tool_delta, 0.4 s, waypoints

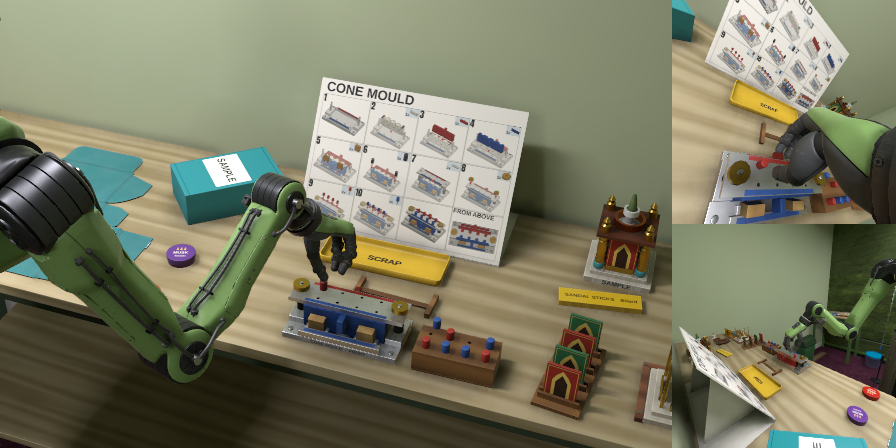R -2 1069 1385, 10 99 -11, 71 0 70, 19, tips 15 29 125, 24 64 126, 6 64 126, -10 40 66. Base. Camera 1180, 0 57 82, 100 -1 0

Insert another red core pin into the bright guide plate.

R357556515508495541501t500500500i500500500m500500500r500500500 B500500500
